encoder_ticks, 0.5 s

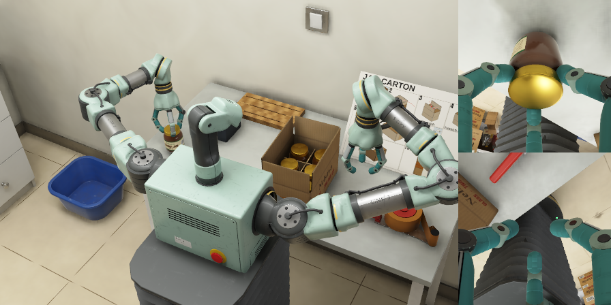R joints 123 62 -85 124 -110 138 -4, 329 -292 301, 0 0 -100, -94 -34 0, 40, tips 0 -28 146, 24 14 147, -24 14 147. L joints 95 66 -97 84 -115 115 -35, 454 444 96, -17 -15 -97, 95 -27 -13, 52, tips 0 35 146, 29 -15 146, -29 -18 146. Torso joints 302. Base. Camera -826 -604 1380, 64 41 -65, 48 -87 -7
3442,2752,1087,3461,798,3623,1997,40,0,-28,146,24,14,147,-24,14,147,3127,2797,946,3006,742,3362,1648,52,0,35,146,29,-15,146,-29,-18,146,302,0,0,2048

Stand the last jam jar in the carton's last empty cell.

3442,2752,1086,3461,798,3623,1997,40,0,-28,147,24,14,147,-24,14,147,3137,2797,944,3005,740,3374,1642,37,0,12,137,0,-1,132,-1,0,131,302,0,0,2048
